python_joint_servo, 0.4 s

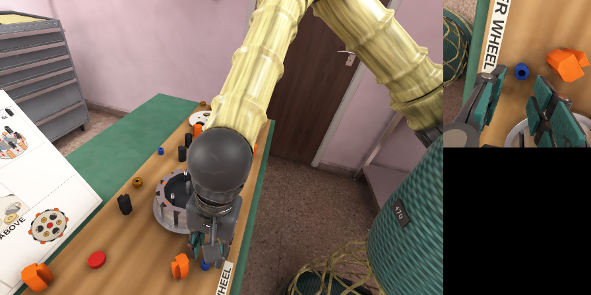R joints 124 6 61 109 119 59 -3, 564 177 49, -1 0 -100, 100 -1 -1, 38. Torso joints 509. Camera 518 389 463, 18 -78 -60, -95 -30 10
arm.servo_j([2.162, 0.097, 1.070, 1.908, 2.079, 1.036, -0.050])
arm.gripper.move(0.038)
torso.move(0.509)

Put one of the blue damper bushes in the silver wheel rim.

arm.servo_j([2.153, 0.092, 1.059, 1.913, 2.063, 1.020, -0.040])
